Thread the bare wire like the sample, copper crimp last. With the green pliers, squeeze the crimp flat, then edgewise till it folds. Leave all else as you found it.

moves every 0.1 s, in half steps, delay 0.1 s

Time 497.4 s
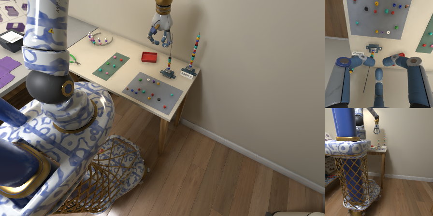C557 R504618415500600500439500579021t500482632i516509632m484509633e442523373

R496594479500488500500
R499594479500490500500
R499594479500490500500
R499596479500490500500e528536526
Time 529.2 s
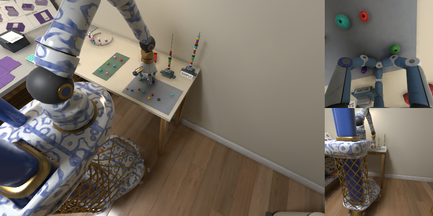C557 R487674411500600500475500597014t500485632i514508632m487507632e455541386

R500458500
R506436503e469464486
R513418510e465460481
R520408517e472460474
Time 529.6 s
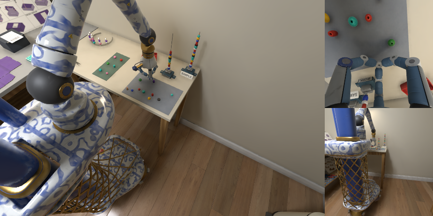C557 R489661412500600501475499597014t500485632i514508632m487507632e450533382

R525404520m501499499
R528404520
R530404521
R528404523
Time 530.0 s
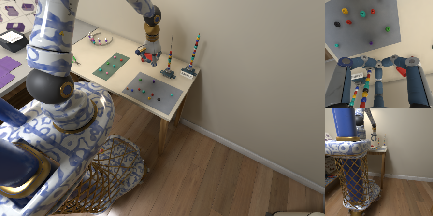C557 R494642416500600501475499597014t500485632i514508632m487507632e447527377

R530402521
R530404521
R535406522
R539408520
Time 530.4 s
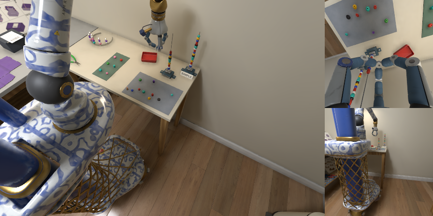C557 R500621421500600501475499597014t500485632i514508632m487507632e445523372

R544412519
R551426515
R556442512e531526517
R551466506
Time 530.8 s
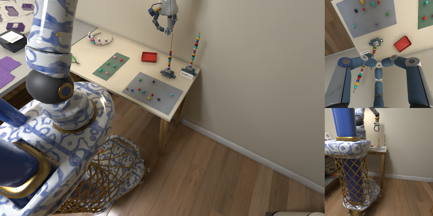C557 R512601425500600500475500597014t500485632i514508632m487507632e451525373

R538488502
R523498500
hold
hold
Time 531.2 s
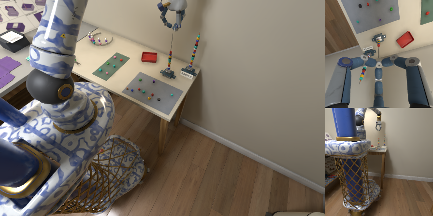C557 R517600425500600500475500597014t500485632i514508632m487507632e454528374

R500500500
hold
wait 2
R500512500
R501524499
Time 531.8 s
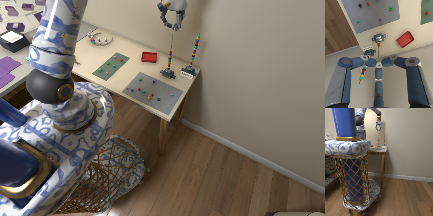C557 R517601425500600500475500597014t500485632i514508632m487507632e454528374

R501528499
R500528500
R500526500
R500524500
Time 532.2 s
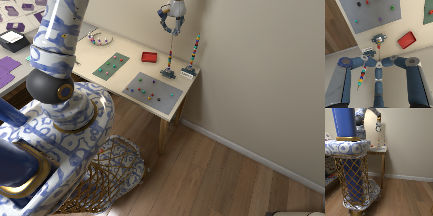C557 R517607425500600500475500597014t500485632i514508632m487507632e455529375

hold
R500504500
hold
hold
R500498500m501500499
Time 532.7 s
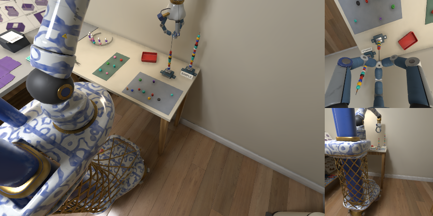C557 R517609425500600500475500597014t500485632i514508632m487507632e455529375

R500496500t500500501i499500500
Rt500499500i501500500m499500500
Rt500498500i501501500m499501500
Rt500497499i502501500m497501500
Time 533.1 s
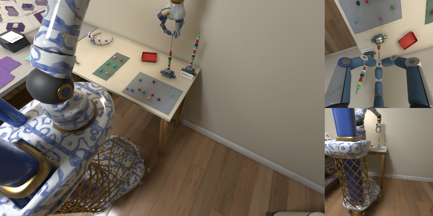C557 R517609425500600500475500597015t500484632i514508632m486507632e455529375

Rt500498500m498502500
Rt500498500
R500492500t500499501
R500474500
